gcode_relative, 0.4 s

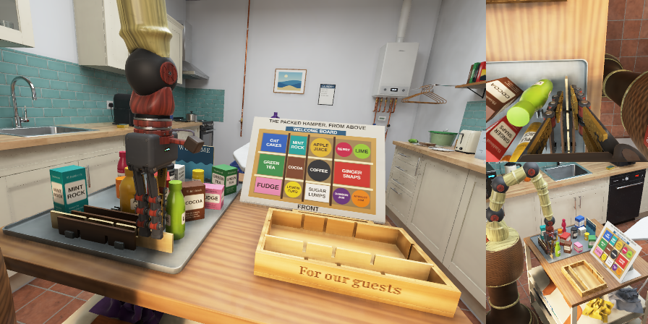R 401 -110 59, -1 0 -100, -100 -2 1, 17. Base. Camera 39 -360 288, 95 22 -22, 24 -97 7

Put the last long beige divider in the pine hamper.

G91 G1 X-0.4 Y0.0 Z-12.4 A0.2 B-0.1 C0.0 S0.0
